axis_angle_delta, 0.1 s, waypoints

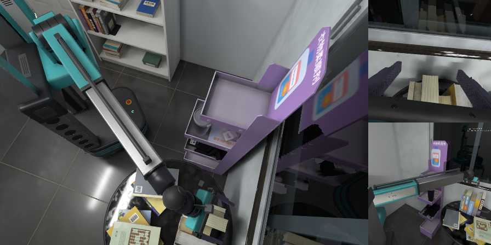R 364 -1020 1021, 49 -56 -67, -76 -65 0, 128. Camera 238 -911 1904, 17 33 -93, 90 -44 1

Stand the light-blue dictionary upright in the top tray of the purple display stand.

position: 0.0 0.0 -3.1; rotation: 0.23 0.71 0.67 0.7
